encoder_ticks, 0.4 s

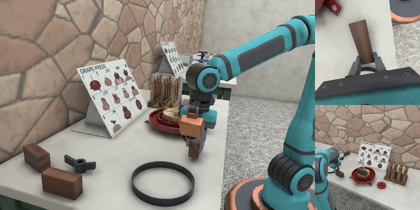R joints -30 -9 123 0 66 -49, 467 238 66, 0 0 -100, -98 19 0, 34. Base. Camera 465 961 418, 18 -94 -30, -98 -20 5
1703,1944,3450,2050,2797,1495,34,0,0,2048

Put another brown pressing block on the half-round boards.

1816,2011,3320,2049,2860,1360,25,0,0,2048
